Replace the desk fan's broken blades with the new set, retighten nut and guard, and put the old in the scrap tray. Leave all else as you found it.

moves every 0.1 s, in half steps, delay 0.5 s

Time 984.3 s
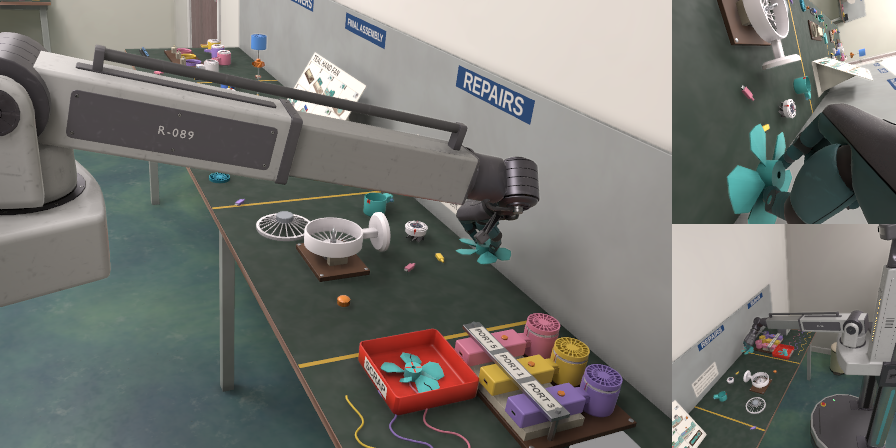C526 R576640540542585532438501578004t515530622i515565623m507532574r492528567l484530558e554592497

R402500542500482503500
R402500542500482503500
R403500541498482501500
R405500542498484501500
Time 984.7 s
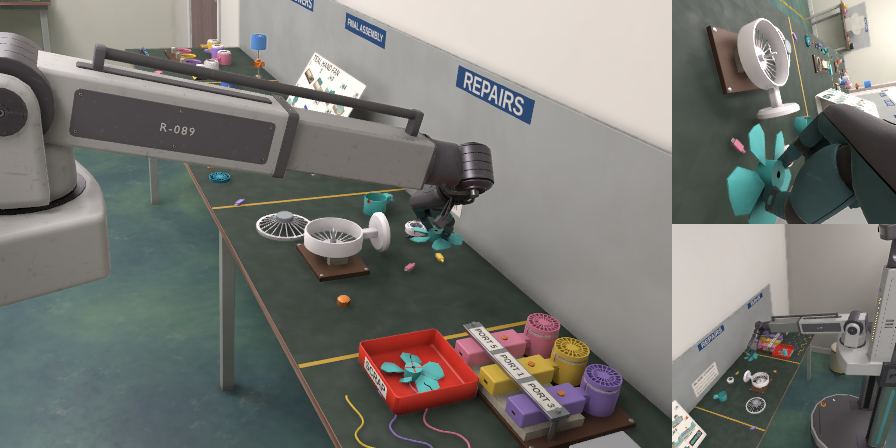C526 R554640549536586536428501570004t515530622i516565623m507532570r492529564l483531557e538590505

R406500541498488504500
R415504536500492503500
R434514528
R457520518
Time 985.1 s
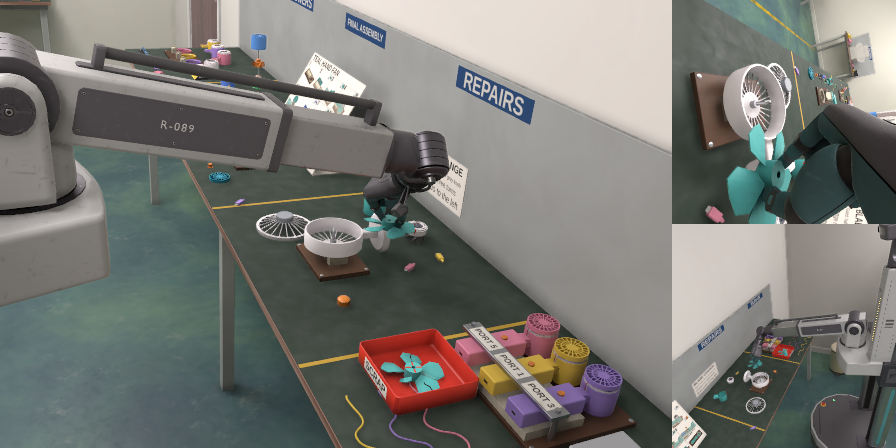C526 R532640559530587539419501559004t515530622i516565623m507532570r492529564l483531556e522590514

R482524507
R498520501
hold
R502502499
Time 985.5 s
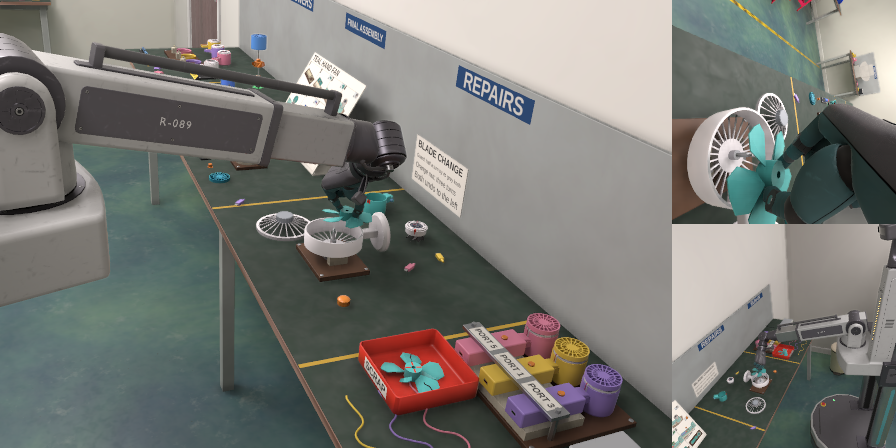C526 R512641567526588540415501553004t515530622i516565623m507532570r492529564l483531556e506589522

R502500499t503518493
hold
R501502502502500499500
R503506503506500498500
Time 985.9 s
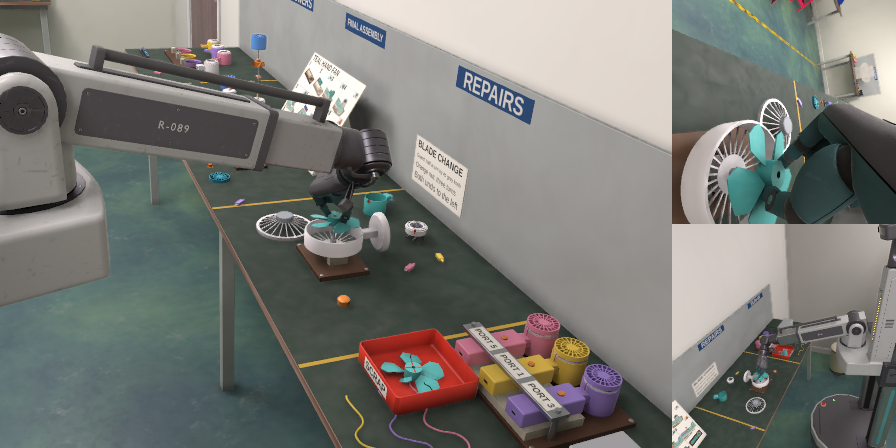C526 R508645569526588541415500553004t515530622i516565623m507532570r492529564l483531556e501593523

R503510503507500496500
R501510502505500496500
R500510500
R500510500
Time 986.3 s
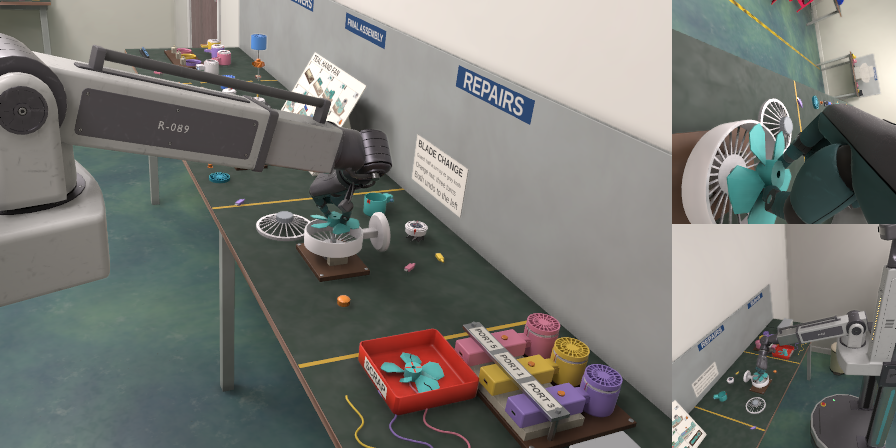C526 R508645569526588541415500553004t516530621i516565623m507532570r492529564l483531556e501593523

R502510499
R502510499
R502510499
R503510500
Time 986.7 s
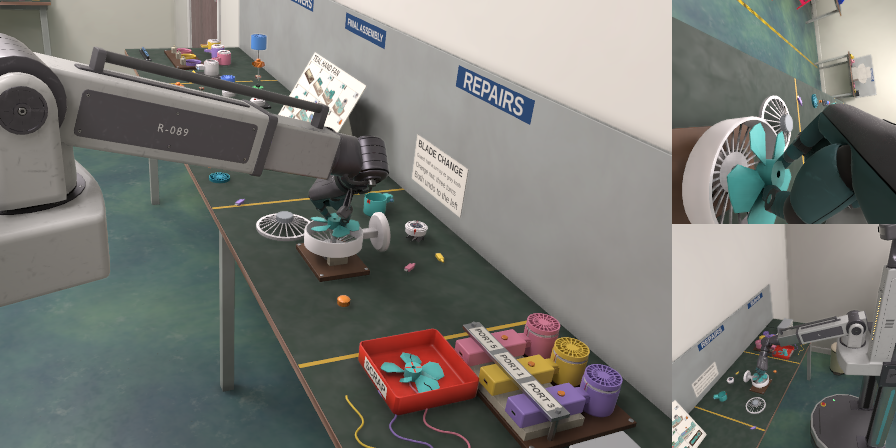C526 R509647569528585544415501553003t516530621i516565623m507532570r492529564l483531556e500595522

R503510500
R500510500
R500510500
R502510499
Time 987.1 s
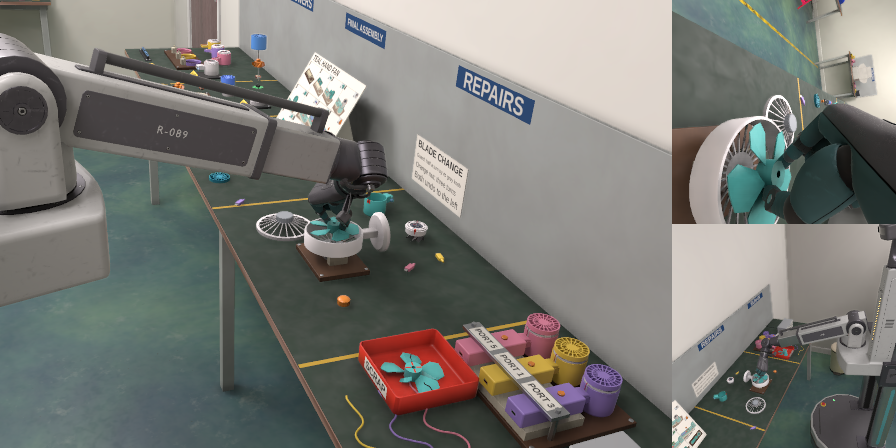C526 R509649569528585544415501553003t516530621i516565623m507532570r492529564l483531556e500597522

R502510499
R502510499
R500510500
R500510500
